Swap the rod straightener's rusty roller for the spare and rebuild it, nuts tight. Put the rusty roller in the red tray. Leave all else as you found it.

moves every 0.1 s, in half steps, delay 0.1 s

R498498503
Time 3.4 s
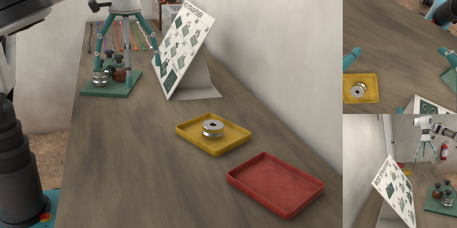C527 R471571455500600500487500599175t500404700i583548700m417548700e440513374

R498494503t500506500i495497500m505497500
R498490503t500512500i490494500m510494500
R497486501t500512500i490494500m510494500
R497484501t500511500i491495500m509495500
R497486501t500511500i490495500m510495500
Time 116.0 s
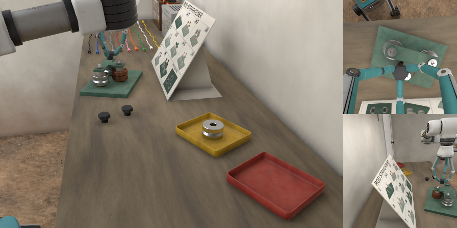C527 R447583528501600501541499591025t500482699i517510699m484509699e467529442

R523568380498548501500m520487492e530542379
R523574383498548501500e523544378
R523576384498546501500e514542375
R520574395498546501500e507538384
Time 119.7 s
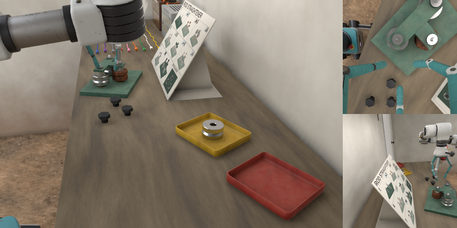C527 R448586514500600500600500509064t500462699i533519699m467519699e471530427

R461494628502538499500
R467504605502532499500
R476506571502522499500
R485504537
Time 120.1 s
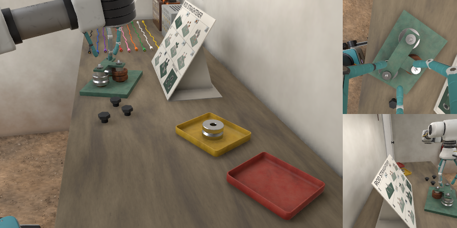C527 R442585534500600499599500488064t500462699i533519699m467519699e464527448

R494500514
hold
hold
hold
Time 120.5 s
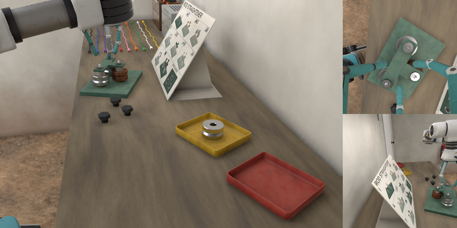C527 R441585538500600500599500485064t500462699i533519699m467519699e462527452

R497508499
R497520499
R497538499
R497546499
R497542499
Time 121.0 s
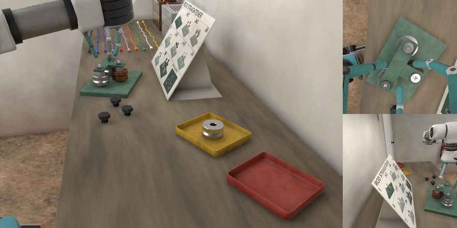C527 R442588538500600500599500485064t500462699i533519699m467519699e463529452

R496530500
R498514501
hold
hold
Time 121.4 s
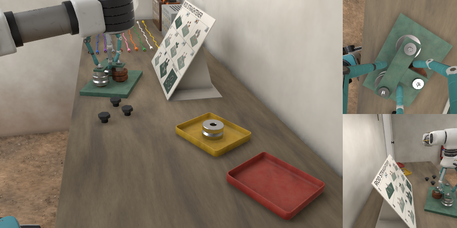C527 R442594537500600500599500485064t500462699i533519699m467519699e463532452

Rt500502500i498499500m502499500
R496498500t500508500i493496500m504497500
Rt500510500i491495500
Rt500504500i496498500m504497500
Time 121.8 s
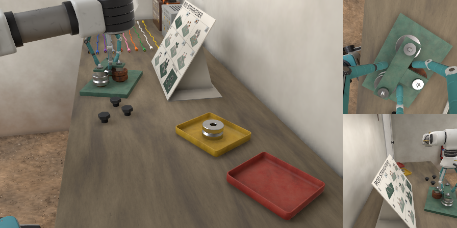C527 R441595538500600500599500485053t500468699i528516699m470517700e463532452

Rt500498500i497498500m505498500
Rt500500501i500499500m501500500
Rt500519495i478487493m521488493
Rt500537488i457475481m541476482
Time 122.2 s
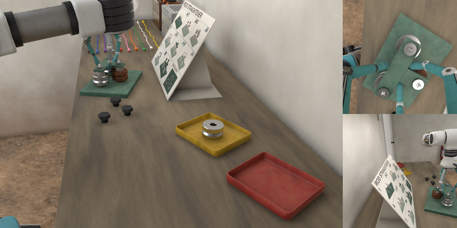C527 R441595538500600500599500485049t500467700i526515699m474515699e463532452

Rt500544482i450470473m548472475
Rt500536488i459474480m539476482
Rt500529490i466477484m532479486
Rt500525493i471480488m527482489
Rt500522494i475482490m523484491
Rt500521495i477483491m522485492
Rt500520495i478483491m520485493
Rt500519495i479484492m519486493
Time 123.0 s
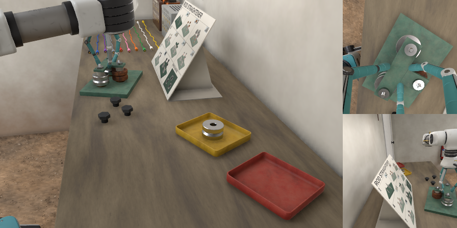C527 R441595538500600500599500485041t500471699i521514699m478514698e463532452

Rt500518496i480485493m518487494
R498488501i481485493m517487494
R498478501
R497462499t500518495i482485493m516488494
R496450500t500517496m516489495
R496448500i483486494m515489495
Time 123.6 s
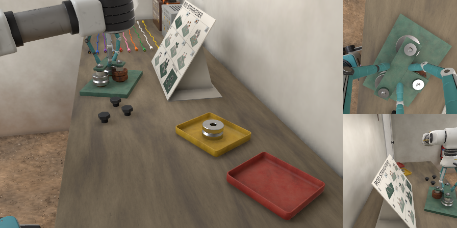C527 R442592538500600500599500485042t500470699i522513699m478513698e463530452

R496456500
R497468499
R497476495
R502482478t500516496i484486494m514489495
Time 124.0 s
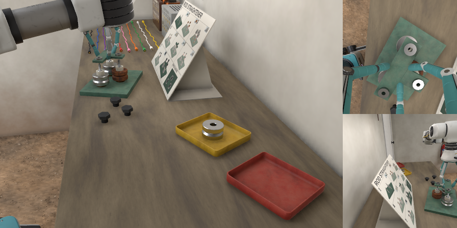C527 R442586538500600500599500485042t500470699i522513699m478514698e462527452

R507486456
R513490426
R518494405500502500500
R519498393
